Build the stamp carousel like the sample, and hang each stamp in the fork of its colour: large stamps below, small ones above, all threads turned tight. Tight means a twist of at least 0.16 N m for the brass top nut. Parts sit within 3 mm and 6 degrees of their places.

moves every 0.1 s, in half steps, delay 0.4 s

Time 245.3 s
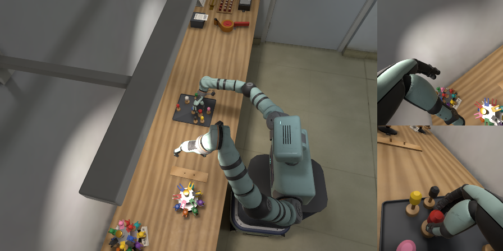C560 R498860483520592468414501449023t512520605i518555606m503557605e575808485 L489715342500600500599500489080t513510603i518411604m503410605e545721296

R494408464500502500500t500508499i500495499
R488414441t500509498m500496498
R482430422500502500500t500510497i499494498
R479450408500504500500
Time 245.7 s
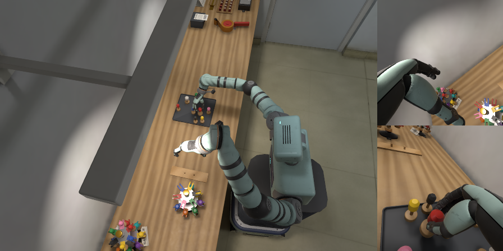C560 R497852482520593468414500448021t513522604i518555605m503556605e576805486 L489715342500600500599500489080t513510603i518411604m503410605e545721296

R477466402t501511498i499493498m501495499
R476478398498502501500t501511498
R475486396498504501500
R477492396
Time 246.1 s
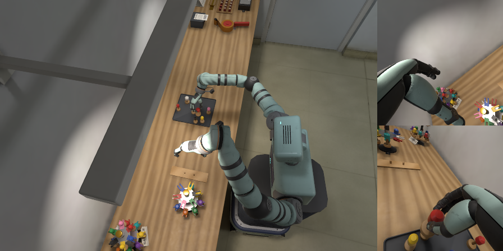C560 R494835469519593469414501450020t513522604i518555605m503556605e577798488 L489715342500600500599500489080t513510603i518411604m503410605e545721296

R477496396498502501500
R475500396498504501500
R475504396e448506471
R475508396500504500500e446510465
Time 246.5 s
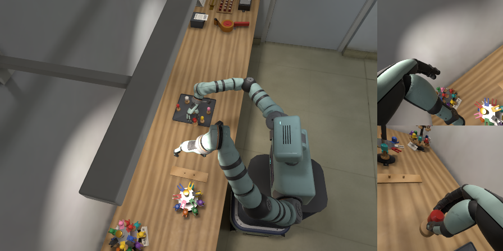C560 R488832446519593468412501452020t513522605i517554605m504556606e572797487 L489715342500600500599500489080t513510603i518411604m503410605e545721296

R476510398e447516461
R478510398501502502500
R478512398501504502500
R478514398
